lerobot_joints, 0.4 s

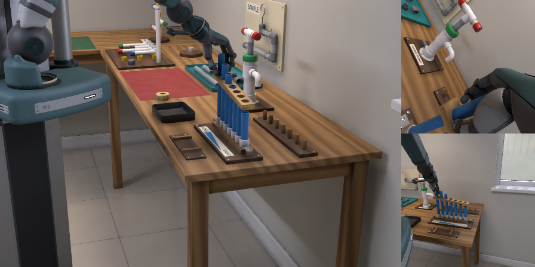R joints -70 22 117 -5 -14, 246 534 1005, 19 11 -97, 15 98 14, 28, tips 15 26 124, 23 69 125, 6 68 125. Torso joints 652. Base. Camera 1358 -743 1408, -64 68 -34, 73 69 0
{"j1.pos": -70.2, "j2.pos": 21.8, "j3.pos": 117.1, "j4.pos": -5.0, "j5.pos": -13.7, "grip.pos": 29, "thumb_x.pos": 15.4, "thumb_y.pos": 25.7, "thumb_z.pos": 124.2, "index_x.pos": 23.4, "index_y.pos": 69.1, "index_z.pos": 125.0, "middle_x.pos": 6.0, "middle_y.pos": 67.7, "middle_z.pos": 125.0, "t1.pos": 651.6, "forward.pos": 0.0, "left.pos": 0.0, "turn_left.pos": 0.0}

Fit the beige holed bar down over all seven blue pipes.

{"j1.pos": -71.3, "j2.pos": 21.6, "j3.pos": 120.6, "j4.pos": -13.6, "j5.pos": -26.7, "grip.pos": 16, "thumb_x.pos": 15.3, "thumb_y.pos": 26.4, "thumb_z.pos": 123.8, "index_x.pos": 23.6, "index_y.pos": 66.7, "index_z.pos": 126.0, "middle_x.pos": 6.0, "middle_y.pos": 67.0, "middle_z.pos": 124.8, "t1.pos": 651.6, "forward.pos": 0.0, "left.pos": 0.0, "turn_left.pos": 0.0}
